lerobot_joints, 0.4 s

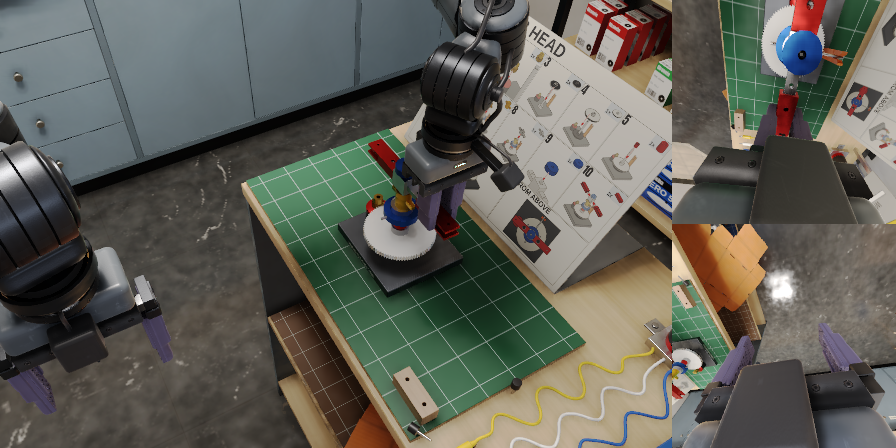R joints -17 7 -18 119 7 -101 12, 314 -168 1127, 0 0 -100, 0 -100 0, 94. L joints -28 16 2 109 -57 -72 -119, 227 266 1019, 1 0 -100, 1 100 0, 22. Torso joints 785. Base. Camera 644 -109 1619, -58 31 -75, 48 88 0
{"right_j1.pos": -16.9, "right_j2.pos": 7.1, "right_j3.pos": -18.0, "right_j4.pos": 119.4, "right_j5.pos": 6.9, "right_j6.pos": -101.2, "right_j7.pos": 12.4, "right_grip.pos": 100, "left_j1.pos": -28.0, "left_j2.pos": 15.7, "left_j3.pos": 2.2, "left_j4.pos": 109.1, "left_j5.pos": -57.4, "left_j6.pos": -72.2, "left_j7.pos": -118.6, "left_grip.pos": 24, "t1.pos": 785.4, "forward.pos": 0.0, "left.pos": 0.0, "turn_left.pos": 0.0}

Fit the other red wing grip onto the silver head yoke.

{"right_j1.pos": -16.9, "right_j2.pos": 7.1, "right_j3.pos": -17.9, "right_j4.pos": 119.4, "right_j5.pos": 6.9, "right_j6.pos": -101.2, "right_j7.pos": 12.4, "right_grip.pos": 100, "left_j1.pos": -27.8, "left_j2.pos": 15.1, "left_j3.pos": 2.5, "left_j4.pos": 108.8, "left_j5.pos": -58.2, "left_j6.pos": -72.7, "left_j7.pos": -118.4, "left_grip.pos": 0, "t1.pos": 785.4, "forward.pos": -0.2, "left.pos": 0.1, "turn_left.pos": 0.0}
